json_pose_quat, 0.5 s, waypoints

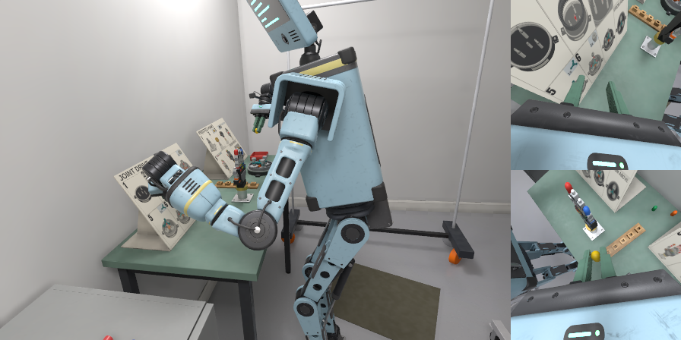R 335 -232 1082, 19 57 -80, 93 -36 -3, 16. L 457 298 970, 32 -62 -71, -89 -46 0, 41. Base. Camera -102 1049 1354, 32 -89 -33, -95 -31 -7
{"right": {"position": [0.335, -0.232, 1.082], "rotation": [0.191, -0.786, -0.532, -0.250], "gripper": 0.016}, "left": {"position": [0.457, 0.298, 0.970], "rotation": [0.198, 0.791, -0.480, 0.323], "gripper": 0.041}, "base": [0.000, 0.000, 0.000]}

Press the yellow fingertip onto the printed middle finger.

{"right": {"position": [0.319, -0.046, 1.084], "rotation": [0.282, -0.624, -0.683, -0.255], "gripper": 0.000}, "left": {"position": [0.457, 0.298, 0.971], "rotation": [0.199, 0.791, -0.480, 0.324]}}
